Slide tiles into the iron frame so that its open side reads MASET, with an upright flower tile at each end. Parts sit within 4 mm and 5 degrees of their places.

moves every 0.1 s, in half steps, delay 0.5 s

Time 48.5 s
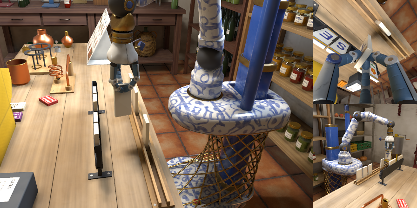C528 R475586436500600502530502405007t500484646i506507643m493507643e539506482

R466480544502574500500
R466480544502572500500
R465480546500572500500i491490493m509490493
R463478549500572500500
R462478551500572498500
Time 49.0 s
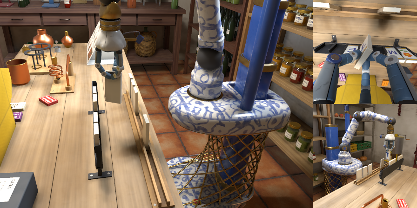C528 R465581448502600503462503408007t500484646i506507643m493507643e537507482

R456478554500560498500e469516490
R453480559500544500500
R466494544502522500500
R479508527502508500500
R492510512
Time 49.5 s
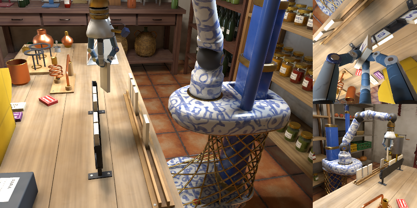C528 R457576460504600502415504447007t500484646i506506643m493506643e533509481

hold
hold
hold
R500510498500498498500i492489493m508490493
R500522498499498496500
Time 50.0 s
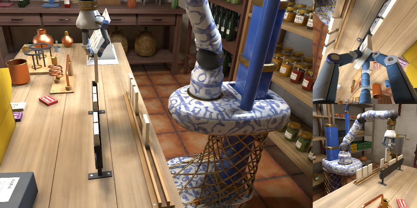C528 R447574472506600501402506479007t500484646i506506643m493506643e525512480

R500534498499498496500
R498538500
R494532499i490492493m510492493
R489524498
R485520497
